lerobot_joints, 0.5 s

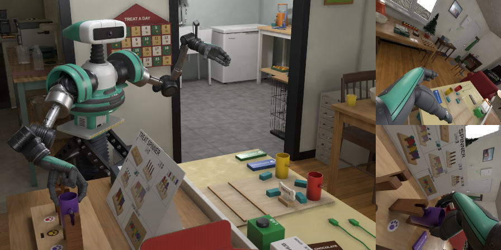R joints 34 56 34 59 65 -87 -103, 446 -706 984, 43 -39 -82, 65 76 -2, 46, tips 15 16 124, 24 77 125, 6 78 125, -10 43 56, -22 42 51. L joints 32 55 21 125 66 -81 93, 478 308 1231, 55 -75 -37, -77 -63 13, 96, tips 15 12 123, 21 -106 124, 4 -106 125, -13 -107 122, -28 -104 102. Torso joints 240. Base. Camera 1272 -1544 1592, -43 84 -32, 89 45 -1
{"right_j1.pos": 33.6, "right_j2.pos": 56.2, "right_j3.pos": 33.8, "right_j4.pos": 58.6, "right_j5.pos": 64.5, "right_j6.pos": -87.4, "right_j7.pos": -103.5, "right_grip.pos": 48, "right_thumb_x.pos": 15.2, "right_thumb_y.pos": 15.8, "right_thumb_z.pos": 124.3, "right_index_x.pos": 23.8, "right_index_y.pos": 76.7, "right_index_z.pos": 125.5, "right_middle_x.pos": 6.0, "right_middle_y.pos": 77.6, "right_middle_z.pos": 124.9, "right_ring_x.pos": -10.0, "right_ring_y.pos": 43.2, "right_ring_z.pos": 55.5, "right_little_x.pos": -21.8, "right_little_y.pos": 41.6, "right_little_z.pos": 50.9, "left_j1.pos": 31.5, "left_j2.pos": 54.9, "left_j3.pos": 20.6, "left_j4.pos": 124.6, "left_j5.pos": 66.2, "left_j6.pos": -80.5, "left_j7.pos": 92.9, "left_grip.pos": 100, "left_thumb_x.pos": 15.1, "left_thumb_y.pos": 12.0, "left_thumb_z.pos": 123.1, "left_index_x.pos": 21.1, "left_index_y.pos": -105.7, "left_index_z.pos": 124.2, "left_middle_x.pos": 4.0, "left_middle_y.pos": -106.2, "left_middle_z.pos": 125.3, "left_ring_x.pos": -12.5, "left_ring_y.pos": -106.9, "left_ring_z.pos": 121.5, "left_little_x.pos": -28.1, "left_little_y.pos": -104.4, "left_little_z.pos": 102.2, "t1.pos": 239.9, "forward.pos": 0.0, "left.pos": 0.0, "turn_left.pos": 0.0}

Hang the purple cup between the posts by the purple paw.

{"right_j1.pos": 31.7, "right_j2.pos": 54.4, "right_j3.pos": 35.0, "right_j4.pos": 58.0, "right_j5.pos": 64.0, "right_j6.pos": -85.6, "right_j7.pos": -105.4, "right_grip.pos": 33, "right_thumb_x.pos": 16.0, "right_thumb_y.pos": 36.2, "right_thumb_z.pos": 120.3, "right_index_x.pos": 22.6, "right_index_y.pos": 66.2, "right_index_z.pos": 123.2, "right_middle_x.pos": 5.9, "right_middle_y.pos": 67.0, "right_middle_z.pos": 122.2, "right_ring_x.pos": -10.1, "right_ring_y.pos": 43.5, "right_ring_z.pos": 55.3, "right_little_x.pos": -21.4, "right_little_y.pos": 41.6, "right_little_z.pos": 50.9, "left_j1.pos": 31.6, "left_j2.pos": 54.9, "left_j3.pos": 20.6, "left_j4.pos": 124.6, "left_j5.pos": 66.2, "left_j6.pos": -80.5, "left_j7.pos": 93.0, "left_grip.pos": 100, "left_thumb_x.pos": 15.1, "left_thumb_y.pos": 12.0, "left_thumb_z.pos": 123.1, "left_index_x.pos": 21.1, "left_index_y.pos": -105.6, "left_index_z.pos": 124.2, "left_middle_x.pos": 4.0, "left_middle_y.pos": -106.2, "left_middle_z.pos": 125.3, "left_ring_x.pos": -12.5, "left_ring_y.pos": -106.9, "left_ring_z.pos": 121.5, "left_little_x.pos": -28.1, "left_little_y.pos": -104.4, "left_little_z.pos": 102.2, "t1.pos": 239.9, "forward.pos": 0.1, "left.pos": 0.1, "turn_left.pos": 0.0}
